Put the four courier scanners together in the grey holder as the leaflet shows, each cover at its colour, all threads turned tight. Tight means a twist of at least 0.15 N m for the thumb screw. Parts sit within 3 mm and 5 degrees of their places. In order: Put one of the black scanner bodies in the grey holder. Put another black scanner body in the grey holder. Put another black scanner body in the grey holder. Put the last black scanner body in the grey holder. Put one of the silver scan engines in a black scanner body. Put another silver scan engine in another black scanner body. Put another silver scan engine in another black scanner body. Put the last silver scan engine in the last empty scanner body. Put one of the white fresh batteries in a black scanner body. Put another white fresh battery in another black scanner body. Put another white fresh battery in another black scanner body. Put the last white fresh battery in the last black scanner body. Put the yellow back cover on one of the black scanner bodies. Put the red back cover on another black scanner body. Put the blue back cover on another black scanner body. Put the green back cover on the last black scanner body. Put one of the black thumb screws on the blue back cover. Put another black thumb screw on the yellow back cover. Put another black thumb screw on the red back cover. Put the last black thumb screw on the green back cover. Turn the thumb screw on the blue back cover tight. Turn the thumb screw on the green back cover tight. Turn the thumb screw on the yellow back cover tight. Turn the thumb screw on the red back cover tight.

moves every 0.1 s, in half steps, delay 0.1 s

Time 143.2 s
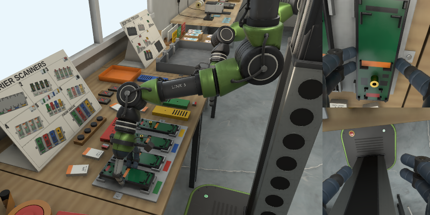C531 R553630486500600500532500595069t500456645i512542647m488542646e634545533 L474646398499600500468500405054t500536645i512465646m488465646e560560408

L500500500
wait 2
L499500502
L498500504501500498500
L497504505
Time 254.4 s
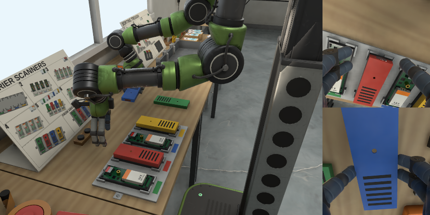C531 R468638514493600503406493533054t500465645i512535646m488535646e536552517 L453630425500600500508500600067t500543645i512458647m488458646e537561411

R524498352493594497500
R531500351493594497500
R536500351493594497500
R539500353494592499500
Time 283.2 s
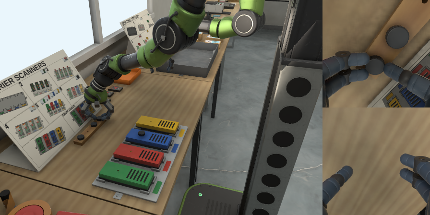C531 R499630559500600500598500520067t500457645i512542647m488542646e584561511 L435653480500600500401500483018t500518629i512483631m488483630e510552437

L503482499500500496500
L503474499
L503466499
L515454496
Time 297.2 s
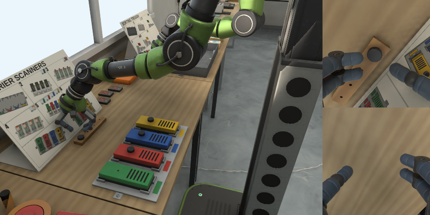C531 R499630559500600500598500520067t500457645i512542647m488542646e584561511 L424644448500600500402500482033t500526630i512476631m488476631e517557422

hold
hold
L499514502t500499500i500501500
L501528503m500501500
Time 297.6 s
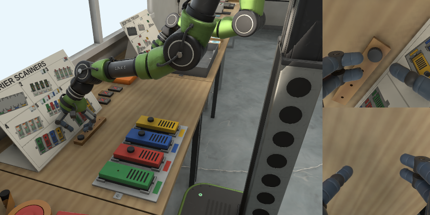C531 R499630559500600500598500520067t500457645i512542647m488542646e584561511 L424644448500600500401500483033t500526630i512476631m488476631e517557422

L501540503
L502542501
L502532501
L502518501
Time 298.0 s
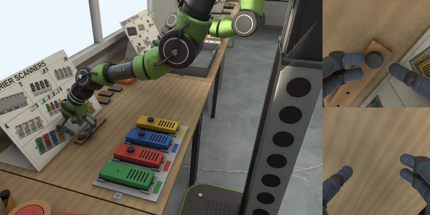C531 R499630559500600500598500520067t500457645i512542647m488542646e584561511 L424650448500600500402500483031t500525630i512476631m488476631e513556423

hold
hold
hold
Lt500495500i500505500m500504500
L501500498m500505500
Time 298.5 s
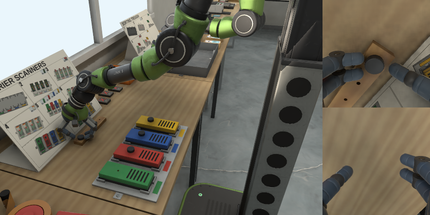C531 R499630559500600500598500520067t500457645i512542647m488542646e584561511 L424653449500600500401500483031t500525630i512476631m488477631e512555424

Lt500495500i500505500m500505500
Lt500495500i500506500m500505500
Lt500495500m500505500
Lt500497499i500502499m500502500
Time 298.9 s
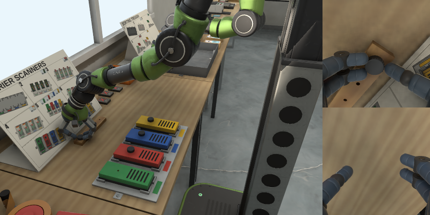C531 R499630559500600500598500520067t500457645i512542647m488542646e584561511 L424653448500600500402500483018t500518630i512483631m488483631e511555424

L503498499
L503496499501500498500m500500499
L503494499503500495500
L501486498t500499499m500501499
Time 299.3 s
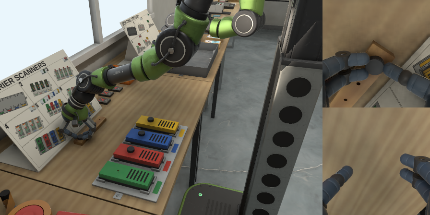C531 R499630559500600500598500520067t500457645i512542647m488542646e584561511 L424652449501600500402501483017t500517629i512483631m488483631e511555424

L501478498t500498499i500503499m500502499
L503468499
L506462496500498500500
L518448480500488500500
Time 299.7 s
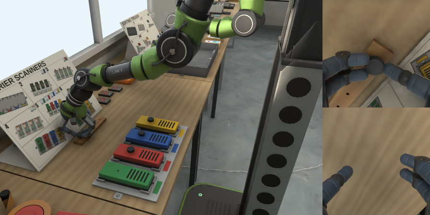C531 R499630559500600500598500520067t500457645i512542647m488542646e584561511 L424649448503600501402503483017t500517629i512483631m488483630e513556423

L537438460500474500500
L561444432500458500500
L577458413500446500500
L587476402498438499500
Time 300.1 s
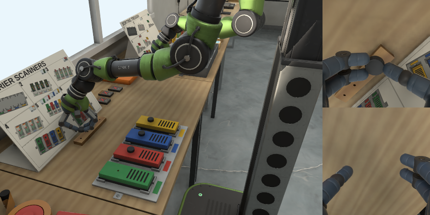C531 R499630559500600500598500520067t500457645i512542647m488542646e584561511 L429639442502600501405502469017t500517629i512483631m488483630e523559419

L589490398498436499500
L590498399498436499500
L590502399498436499500
L590510399498436499500
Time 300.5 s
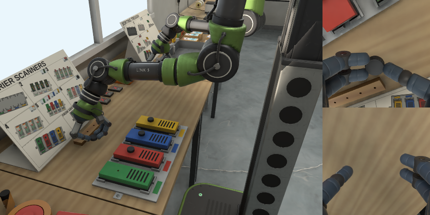C531 R499630559500600500598500520067t500457645i512542647m488542646e584561511 L447636422501600502427503432017t500517629i512483631m488483630e543561412

L588522400498436499500
L578532411498444499500
L563534428498454499500
L543524452498470499500
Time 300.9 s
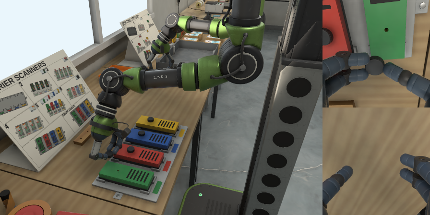C531 R499630559500600500598500520067t500457645i512542647m488542646e584561511 L460640406501600503454503411017t500517629i512483631m488483630e551561411

L525512472498482499500
L512504488
hold
hold
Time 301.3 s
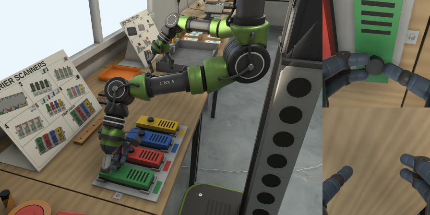C531 R499630559500600500598500520067t500457645i512542647m488542646e584561511 L466643400501600502468503405017t500517629i512483631m488483630e553560411

hold
L504502502
L505506504
L505510504502500501500
L503514504
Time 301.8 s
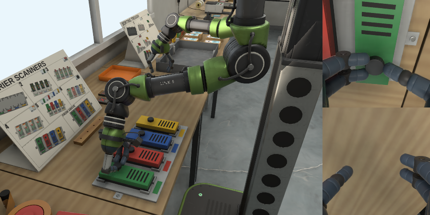C531 R499630559500600500598500520067t500457645i512542647m488542646e584561511 L466644400501600502468502405017t500517629i512483631m488483630e553560411

L502514501
L500512500
hold
hold
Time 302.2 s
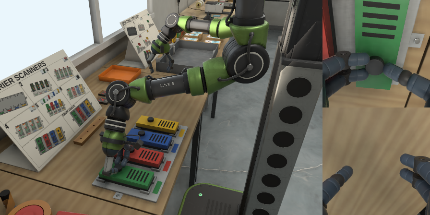C531 R499630559500600500598500520067t500457645i512542647m488542646e584561511 L466646401501600503468503405017t500517629i512484631m488483630e553560411

L502500501
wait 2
Lt500499500i500501500m500501500
L503500499500502500500t500499500i500500501m500499500
L503500499500500500500t500501500i500498500m500498500
Lt500503500i500497500m500497500
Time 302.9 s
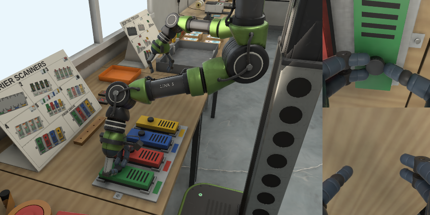C531 R499630559500600500598500520067t500457645i512542647m488542646e584561511 L466647401501600503467503406017t500518630i512483631m488483630e553560411

Lt500504500i500495500m500496500
Lt500507500i500493500m500494500
L502496501
L502492501
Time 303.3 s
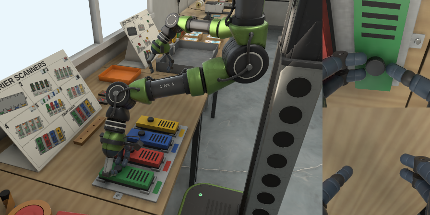C531 R499630559500600500598500520067t500457645i512542647m488542646e584561511 L467647401501600503468503405026t500522630i512479631m488479630e553560411

L503480499
L503468499
L501458498
L503458499
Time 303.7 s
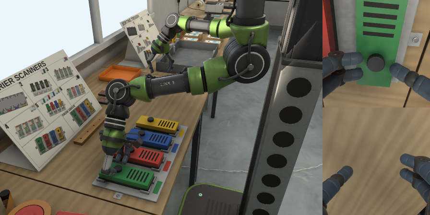C531 R499630559500600500598500520067t500457645i512542647m488542646e584561511 L467644401501600503468503405033t500526630i512475631m488476630e554560411

L501466498
L503476499
L500486500
hold
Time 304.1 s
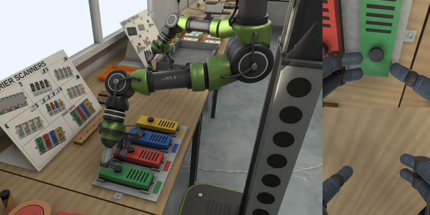C531 R499630559500600500598500520067t500457645i512542647m488542646e584561511 L467637401501600503468503405033t500526630i512475631m488476630e555560411

hold
L503498499
hold
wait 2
Lt500502502i500498502m500498503
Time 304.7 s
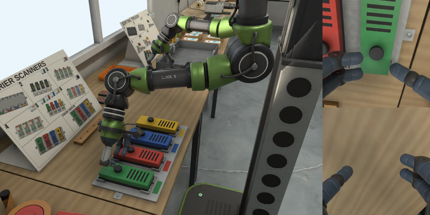C531 R499630559500600500598500520067t500457645i512542647m488542646e584561511 L466636401501600503468503405033t500526630i512475631m488476630e555560411

Lt500513511i500488510m500487511
Lt500530517i500470516m500470517
Lt500541513i500463513m500463513
Lt500534505i500469506m500469506
Lm500483500
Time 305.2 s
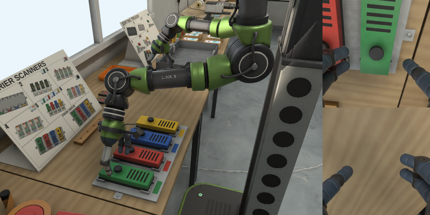C531 R499630559500600500598500520067t500457645i512542647m488542646e584561511 L466637401501600503468503405090t500555647i512447647m488448647e556560411

Lt500508498i500489498m500489498
Lt500503499i500494499
Lm500496499
Lt500492500i500509500m500509500
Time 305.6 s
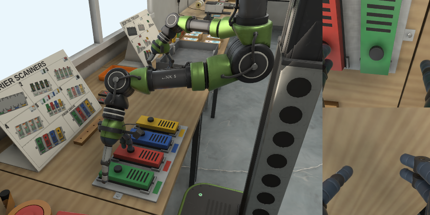C531 R499630559500600500598500520067t500457645i512542647m488542646e584561511 L466637401501600503468503405126t500574646i512427647m488428647e556560411

L503496499t500488500i500512500m500512500
L503494499t500489500i500511500m500511500
L503494499t500489499i500510499m500511499
L502494501t500489500i500511500m500511500
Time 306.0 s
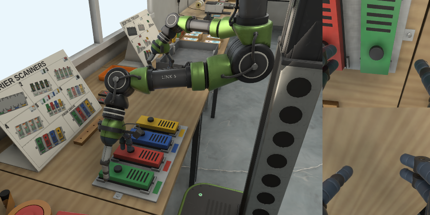C531 R499630559500600500598500520067t500457645i512542647m488542646e584561511 L467636401501600503468503405109t500564646i512438647m488438647e556560411

Lt500489500i500511500m500512500
Lt500488500i500511500m500512500
Lt500489500i500511500m500512500
Lt500489500i500511500m500512500
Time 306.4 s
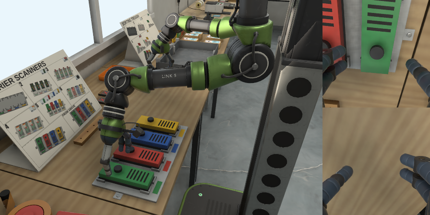C531 R499630559500600500598500520067t500457645i512542647m488542646e584561511 L467635401501600503468503405082t500550646i512451647m488452647e556560411

Lt500488500i500512500m500512500
Lt500488500i500512500m500512500
Lt500488500i500512500m500512500 B497505500
Lm500506500 B491514500
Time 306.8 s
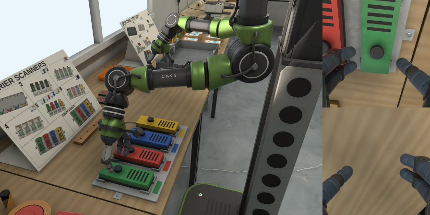C531 R499630559500600500598500520067t500457645i512542647m488542646e584561511 L467635401501600503468503405053t500536646i512465647m488466647e556560411

L503500495t500496499i500503499m500503499 B483525499
Lt500497500i500503500m500503500 B477535499
Lt500498500i500502500m500501500 B472543499
Lt500497500i500503500m500502500 B468549499
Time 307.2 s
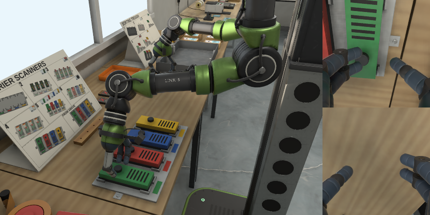C531 R502630549500600499598500520067t500457645i512542647m488542646e588561500 L469635391501600502468502405038t500528645i512472646m488473646e559560400

Lt500499500i500501500m500501500 B465552499
Lt500496499i500503499m500503499 B465552499
Lt500498500i500502500m500502500 B467550499
Lt500497500i500502500 B470547500
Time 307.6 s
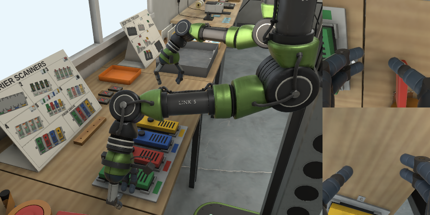C531 R509630522500600500598500520067t500457645i512542647m488542646e594561474 L476636364501600503467503405034t500526645i512474647m488475646e566560374

Lt500500501 B473540500
Lt500501500 B479532499
B485522499
B492512500
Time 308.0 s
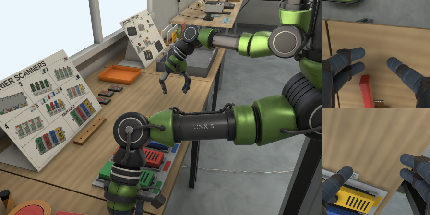C531 R515629499500600501598500520067t500457645i512542647m488542646e600561451 L482636341501600503467503406031t500524646i512476646m488476646e571560351

hold
hold
hold
hold
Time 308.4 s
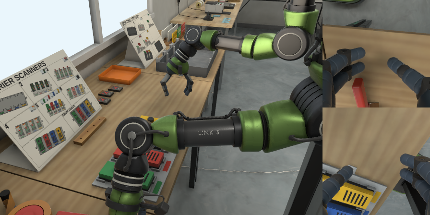C531 R516630498500600500598500520067t500457645i512542647m488542646e601561450 L483635340501600503467503406031t500525645i512476646m488476646e572560350

hold
hold
hold
hold
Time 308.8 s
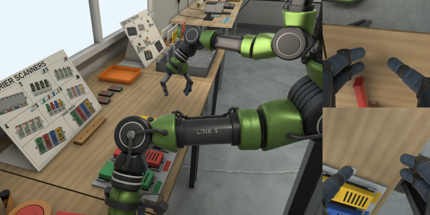C531 R516630498500600500598500520067t500457645i512542647m488542646e601561450 L482636340501600503467503406031t500525645i512476646m488476646e572560350

hold
R495502496499480502500t500505500i500495500m500495500 L500496513499480506500
R488502488501458503500t500512500i500488500m500488500 L500494524501460512500
R481500480501432503500t500512500i500488500m500488500 L497494539503436517500
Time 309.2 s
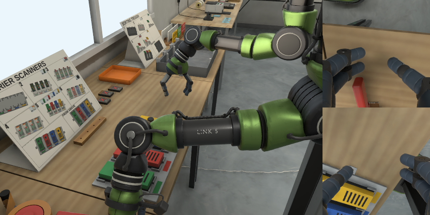C531 R515630498500600500597500526063t500460645i512539647m488539647e600561451 L482635341498600503474502404031t500525645i512476646m488476646e571560349

R474500475503416504500t500512500i500488500m500488500 L495494544506420516500
R472502471503406504500t500502500i500498500m500498500 L492494549508412515500
R470502470503404504500t500505499i500496499m500496499 L489494550513408515500
R470502470504404506500t500501500i500499500m500499500 L491494551515408514500
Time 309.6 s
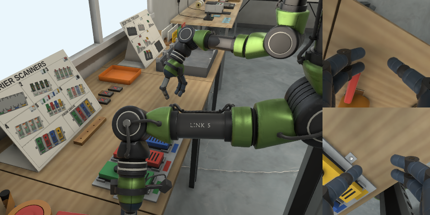C531 R510631493497600501570501571041t500471645i512528647m488528647e592561456 L481634350486599503522506403031t500525645i512476646m488476646e566561349

R473502469504404506500t500504500i500497500m500497500 L489494550517408515500
R473504469505404507500i500497500 L490494548519408511500
R473504469508404506500i500498500 L490496548522408510500
R470504470510404507500t500505499i500496499m500496499 L490498548525408508500
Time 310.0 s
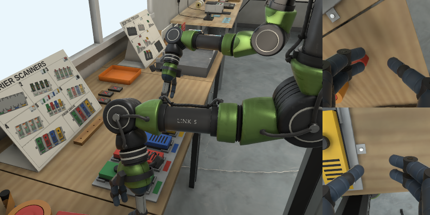C531 R505631488493600502524500597035t500474645i512526647m488526646e586561460 L478634358477597502566517427031t500525645i512476646m488476646e563561350

R470504470510404507500t500501500i500499500m500499500 L487500549526408506500
R470506470513404506500t500504499i500497499m500497499 L486500549527408500500
R471506468514404507500t500498501i500500501m500500501 L486500549525408494500
R471506468516406508500 L484502548525406490500
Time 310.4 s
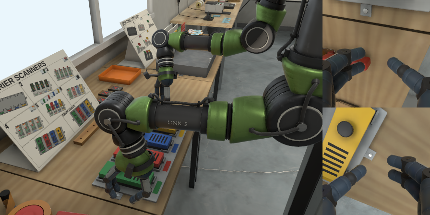C531 R499633483487599503464492593029t500477645i512523646m488524646e578559463 L476634367472596501594527478031t500525645i512476646m488476646e558561351

R471506468517406506500 L486502549523406489500
R474506470518404504500 L486502549522404486500
R475504468519404502500 L486502549519404487500
R479502470520402501500 L483502550518402486500
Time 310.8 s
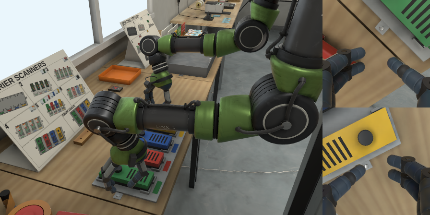C531 R494634478481598504418482555031t500476646i512524647m488524647e571558462 L474634376479598499590520538031t500525645i512476646m488476646e553561352

R482500469520402496500 L484502548515402487500
R484496468517402493500 L484500548514402489500
R487494467516404490500 L484500548513402491500
R491492467515404487500 L484500548511402492500
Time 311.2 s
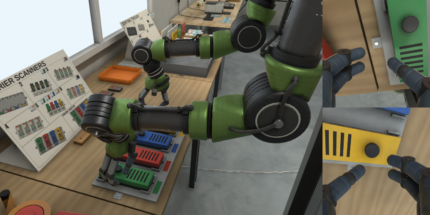C531 R489634471481598503403481487031t500476646i512524647m488524647e567557458 L470635386490599497546507589031t500525645i512476646m488476646e551561352

R491490467515402487500 L484500548511402492500
R491490467512402488500 L487500547510402494500
R491490467512402488500 L487502545509404495500
R493492468510402489500 L489502541506412496500
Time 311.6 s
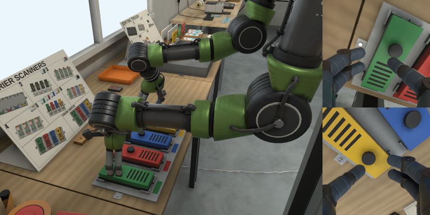C531 R488633466487599502423490437031t500476646i512524647m488524647e566557455 L468635394497600498494501600031t500525645i512476646m488476646e552561353

R493492468508402488500 L491500533505424498500
R493492468507402490500 L495498524503444499500
R491492467506402492500 L499500515500460500500
R490492466505402494500 L500500509
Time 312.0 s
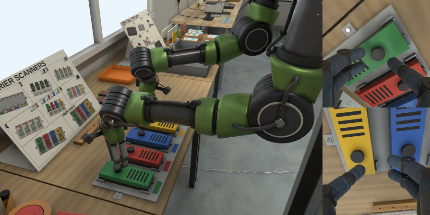C531 R486632460494600500481499402031t500476646i512524647m488524647e570558452 L466635401500600500445500583031t500525645i512476646m488476646e553561353

R491494467503402495500 L501500503499490502500
R489494468503402495500 L502498501
R490496469502402496500
R489502468504404497500
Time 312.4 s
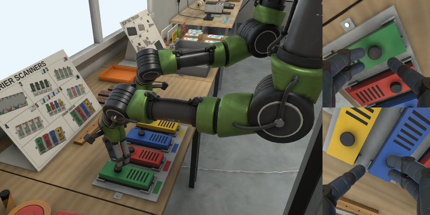C531 R484631454498600500535501406031t500476646i512524647m488524647e575559452 L466636401500600500439500579031t500525645i512476646m488476646e554561353

R491510467503406499500
R491514472502416501500
R495516478500428500500
R499512488498448499500
